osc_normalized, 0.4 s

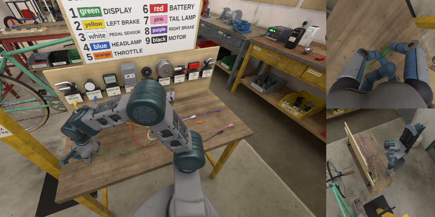R 469 288 51, 20 15 -97, 97 -15 18, 1, tips 0 -13 158, 46 0 157, 0 7 155, 23 0 98. Base. Head -27 43. Camera 13 125 672, 64 -33 -69, -46 -89 0

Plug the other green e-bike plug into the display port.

[-0.013, 0.002, 0.042, 0.089, -0.009, 0.010, 0.99, 0.000, 0.000, 0.000, 0.000, 0.000, 0.000, 0.000, 0.000, 0.000, 0.000, 0.000, 0.000, 0.000, 0.000, 0.000, 0.000, 0.000]
